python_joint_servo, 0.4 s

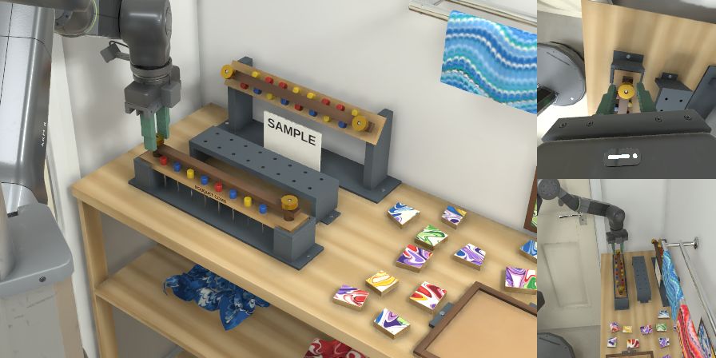R joints 33 52 65 0 63 -71, 538 -383 101, 0 0 -100, 63 -78 0, 34. Torso joints 394. Camera -747 37 944, 73 -37 -57, -44 -90 1
arm.servo_j([0.569, 0.916, 1.133, 0.000, 1.094, -1.247])
arm.gripper.move(0.034)
torso.move(0.394)

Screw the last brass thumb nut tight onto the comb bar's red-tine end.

arm.servo_j([0.568, 0.916, 1.132, -0.002, 1.097, -2.202])
